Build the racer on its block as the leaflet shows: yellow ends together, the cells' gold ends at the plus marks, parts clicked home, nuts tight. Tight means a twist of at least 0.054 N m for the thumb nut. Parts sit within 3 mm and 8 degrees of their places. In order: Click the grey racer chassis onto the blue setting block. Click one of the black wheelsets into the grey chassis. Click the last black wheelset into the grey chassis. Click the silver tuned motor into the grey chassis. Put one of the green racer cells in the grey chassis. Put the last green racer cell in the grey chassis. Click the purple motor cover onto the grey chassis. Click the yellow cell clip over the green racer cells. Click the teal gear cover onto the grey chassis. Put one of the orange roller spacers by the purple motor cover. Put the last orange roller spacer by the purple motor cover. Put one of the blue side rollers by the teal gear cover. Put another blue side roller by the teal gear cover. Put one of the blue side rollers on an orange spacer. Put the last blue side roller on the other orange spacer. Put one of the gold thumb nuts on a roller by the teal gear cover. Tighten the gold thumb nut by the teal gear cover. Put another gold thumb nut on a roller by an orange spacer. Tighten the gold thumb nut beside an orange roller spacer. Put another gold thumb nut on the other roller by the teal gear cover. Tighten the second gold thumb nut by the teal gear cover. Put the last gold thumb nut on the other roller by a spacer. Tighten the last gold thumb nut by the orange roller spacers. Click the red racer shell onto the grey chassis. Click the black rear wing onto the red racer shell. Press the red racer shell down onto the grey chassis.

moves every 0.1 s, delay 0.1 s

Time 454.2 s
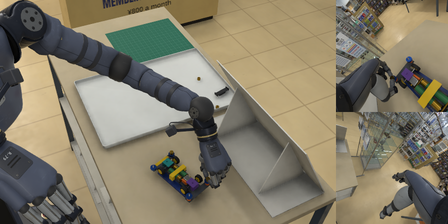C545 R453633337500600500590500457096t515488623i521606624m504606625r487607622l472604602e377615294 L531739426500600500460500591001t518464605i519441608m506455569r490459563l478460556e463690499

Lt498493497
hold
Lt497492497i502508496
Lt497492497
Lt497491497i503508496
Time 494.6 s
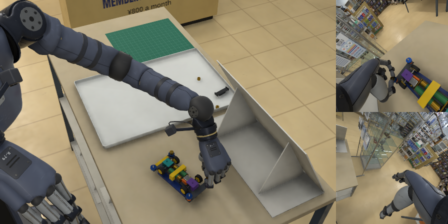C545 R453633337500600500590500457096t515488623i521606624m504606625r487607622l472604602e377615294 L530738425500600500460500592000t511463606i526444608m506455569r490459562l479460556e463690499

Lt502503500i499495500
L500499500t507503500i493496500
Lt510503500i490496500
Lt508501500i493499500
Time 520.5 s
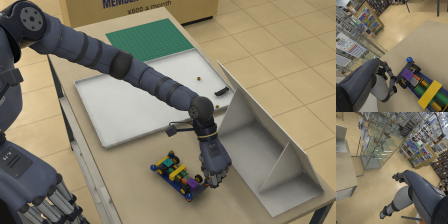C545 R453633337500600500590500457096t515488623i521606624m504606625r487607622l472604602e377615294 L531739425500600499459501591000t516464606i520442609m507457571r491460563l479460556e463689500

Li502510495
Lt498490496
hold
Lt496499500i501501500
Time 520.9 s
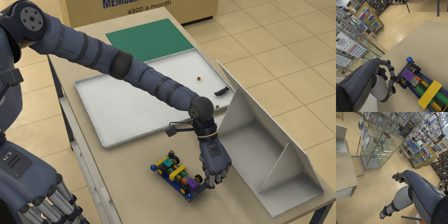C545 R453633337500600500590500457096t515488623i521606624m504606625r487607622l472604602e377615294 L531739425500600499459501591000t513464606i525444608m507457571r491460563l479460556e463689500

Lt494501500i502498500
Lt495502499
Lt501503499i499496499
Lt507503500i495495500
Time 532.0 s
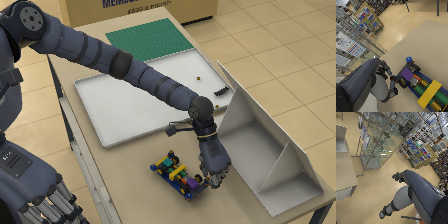C545 R453633337500600500590500457096t515488623i521606624m504606625r487607622l472604602e377615294 L531739426500600500459500591008t518469606i518436608m506456574r490460565l479460558e463689500

Li500505500
Lt500502500i500505500
Lt501499498i501504498m500500499r500500499l500500499
Lt501494496i502508495m500500497r500500497l500500497
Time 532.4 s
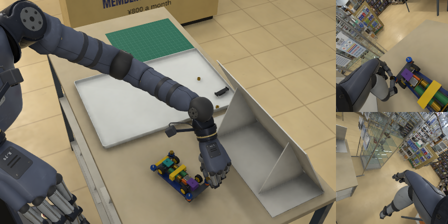C545 R453633337500600500590500457096t515488623i521606624m504606625r487607622l472604602e377615294 L531739425500600500459500591003t517467607i518441609m506456574r490460566l479461560e463689500

hold
Lt500493497i501508496m500500497r500500497l501500497
L500499500500502500500t501493497i501509496m500500497r500500497l501499498
L500499500500507500500t501492497m500500497l501499498
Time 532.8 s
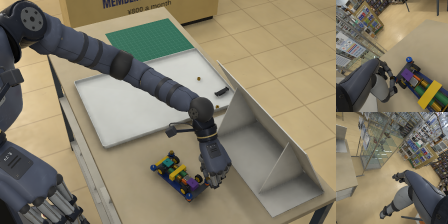C545 R453633337500600500590500457096t515488623i521606624m504606625r487607622l472604602e377615294 L531739425500600500459500591001t517465605i519442608m506456571r490460563l479461556e464689500

L500500500500512500500t501491496i502510495m500500497r500500497l500500498
L500500500500518500500t501490495i502511494m500500497r500499497l500500498
L500500500500520500500t501489495i502512493m500500497l500500498
L499500500500517500500m500500497l500499498
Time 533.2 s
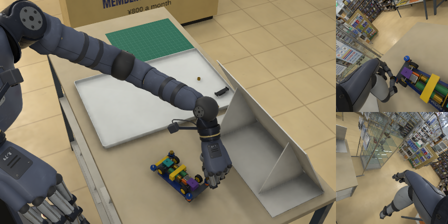C545 R453633337500600500590500457096t515488623i521606624m504606625r487607622l472604602e377614294 L531739425500600500479500598000t518465606i518442608m506456567r490459559l479460554e467687496

L499500500500512500500t500489494i503513492m500499498r500499499
Lt500488494i503514492r500499499l500499499
Lt500488493i503514491
Lt500487493i503515491m500500499r499499499
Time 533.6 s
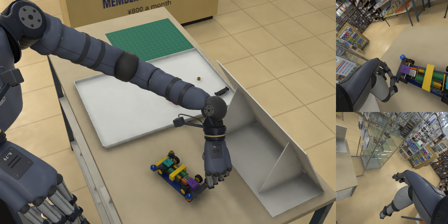C545 R453633337500600500590500457096t515488623i521606624m504606625r487607622l472604602e377615294 L531739425500600500493500600001t519464606i519442608m506455564r490458558l478459552e468686494

Li503516490
Lt500492496i502510495r500500499
Lt500498499i500502499m500500501r501500500
Lt499501500i499499500m500500501
Lt500503501i499497500
Lt500504501i499496500
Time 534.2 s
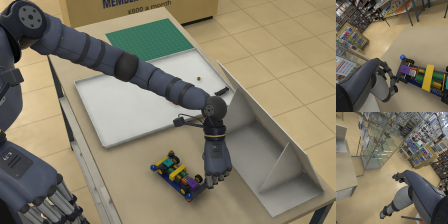C545 R453633337500600500590500457096t515488623i521606624m504606625r487607622l472604602e377615294 L531739425500600500493500600002t519465606i519441609m506455564r491458557l478459552e468686494

hold
Lt500501499
Li500498499m500500502r500501502l500501502
Lt499500499i500499499m500501505r499501502l501502503
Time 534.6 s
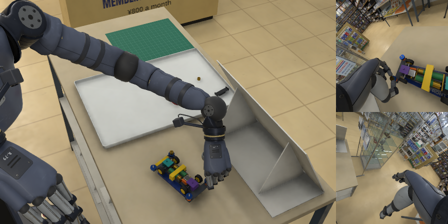C545 R453633337500600500590500457096t515488623i521606624m504606625r487607622l472604602e377615294 L531739425500600500493500600007t519468606i518438609m506455564r491458557l478459552e468686494

Lm500500506r499502506l501503503
Lm500500506l500501505
Lt499501501i500501500m500500505r500501504l500500504
Lm500500502r500500502
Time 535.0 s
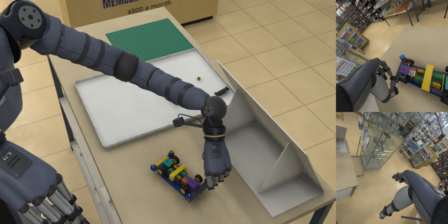C545 R453633337500600500590500457096t515488623i521606624m504606625r487607622l472604602e377615294 L531739425500600500493500600007t518468606i518437608m506456571r490460563l479461557e468686494

L500500500500498500500m500500502r500500502l501500502
L500500500500494500500r500500502
L500500500500488500500l500500501
L500499500500483500500
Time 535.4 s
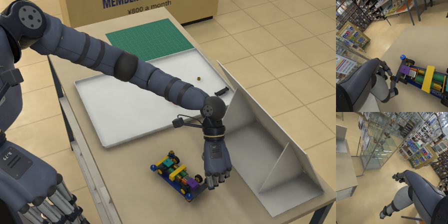C545 R453633337500600500590500457096t515488623i521606624m504606625r487607622l472604602e377615294 L531740425500600500487500599007t518469607i518437608m506456574r490460566l479461559e467687496

L500499501500481500500
L499500501500483500500
L499500500500488500500
L500500500
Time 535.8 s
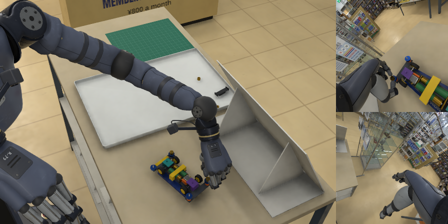C545 R453633337500600500590500457096t515488623i521606624m504606625r487607622l472604602e377615294 L531739425500600500462500593007t518469607i518437608m506456574r490460566l478461560e464689500

hold
hold
hold
Lt500495500i501505500
hold
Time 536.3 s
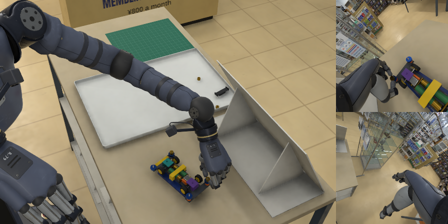C545 R453633337500600500590500457096t515488623i521606624m504606625r487607622l472604602e377615294 L531739426500600500460500592006t518468607i518438608m506456574r490460566l478461560e464689500

Li501505500
Lt500501500i500501500
Lt500500498i500502498
Lt500497497i500505497m500500497r500500497l501500498
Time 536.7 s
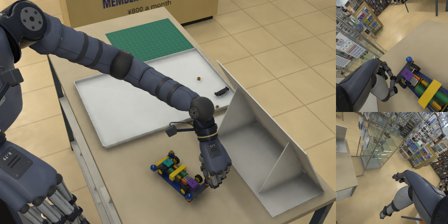C545 R453633337500600500590500457096t515488623i521606624m504606625r487607622l472604602e377615294 L531739425500600500460500592003t518466607i519441608m506456574r490460566l478461560e464689500

Lt501495497i501506497
Lm500500497r500500497l501499497
Lt501495498i501506497m500500497r500500497l501500497
Lm500500497r500500497
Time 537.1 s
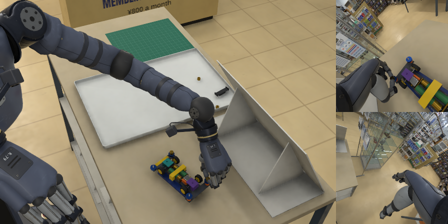C545 R453633337500600500590500457096t515488623i521606624m504606625r487607622l472604602e377615294 L531739425500600500460500592001t518465605i519442608m506456570r490460562l479461556e464689500

Lm500500497r500500497l500500498
Lm500500497r500500497l500500498
Lt500497499i501505498m500500497l500500498
Lt500499500i500503499m500500497r500499498l500499498
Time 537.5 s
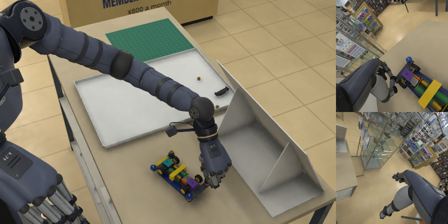C545 R453633337500600500590500457096t515488623i521606624m504606625r487607622l472604602e377615294 L531739425500600500460500592001t518465606i518442608m506456566r490460559l479461554e464689500

Lr500498499l500499499
Lm500500501l500499500
Lr500499501
hold
hold
Li501504498
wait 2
Lt501497499m500500499r499499499
Li501505498l500499499
Lt501496498m500499498r500499498
Li501506497m500499498l500499498
